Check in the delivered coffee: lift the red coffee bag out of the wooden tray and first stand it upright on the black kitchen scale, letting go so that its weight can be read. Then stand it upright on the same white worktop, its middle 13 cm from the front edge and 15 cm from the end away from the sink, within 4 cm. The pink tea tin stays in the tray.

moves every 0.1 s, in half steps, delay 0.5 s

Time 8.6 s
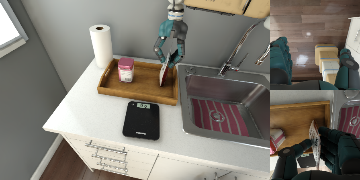C546 R546587389502600491596495473017t500477679i543520683m514520683r486520683l457520683e603517335 L416597158500600500519500598157t500597680i543407683m514407683r486407683l457407683e490559132

R506486494
R504472494
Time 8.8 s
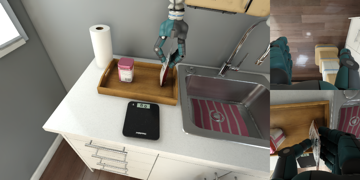C546 R546587389502600491596495473017t500477679i543520683m514520683r486520683l457520683e604516335 L416597158500600500519500598157t500597680i543407683m514407683r486407683l457407683e490559132

R504450494
R500428492500500502500
R491422479
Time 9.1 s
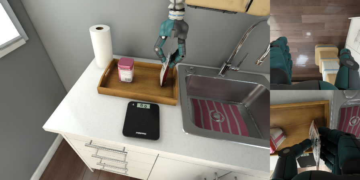C546 R546587389502600491596495473017t500477679i543520683m514520683r486520683l457520683e604516335 L416597158500600500519500598157t500597680i543407683m514407683r486407683l457407683e490559132

R473436452
R460460430
